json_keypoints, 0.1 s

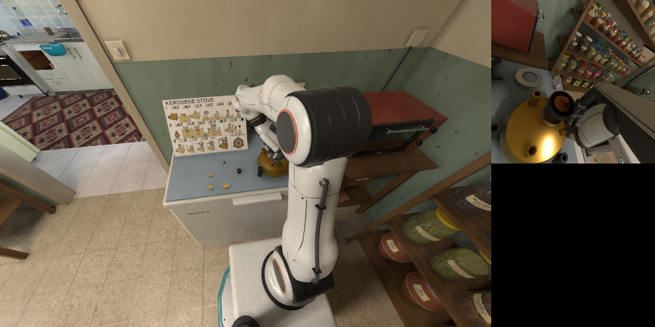R 509 -58 147, 0 -1 -100, -59 -81 0, 1, tips 21 54 176, 34 75 178, 9 79 178, -14 61 79, -31 59 73. Base. Head -8 50. Camera 18 146 708, 64 -9 -77, -14 -99 0
{"arm": {"points": [508.6, -57.0, 266.6, 515.3, -49.1, 146.6, 502.7, -66.4, 146.6], "thumb": [21.3, 53.9, 176.3], "index": [33.9, 74.6, 178.3], "middle": [8.8, 78.5, 177.6], "ring": [-14.1, 61.2, 79.5], "little": [-31.4, 59.3, 72.5]}, "base": [0.0, 0.0, 0.000], "head": [-0.141, 0.872]}

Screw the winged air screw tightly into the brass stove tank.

{"arm": {"points": [508.7, -55.4, 264.9, 514.9, -48.1, 144.9, 503.2, -64.3, 145.0], "thumb": [22.4, 66.9, 172.3], "index": [32.2, 68.4, 175.9], "middle": [8.3, 73.6, 175.4], "ring": [-14.2, 61.6, 79.1], "little": [-30.5, 59.3, 73.2]}, "base": [0.0, 0.1, 0.000]}
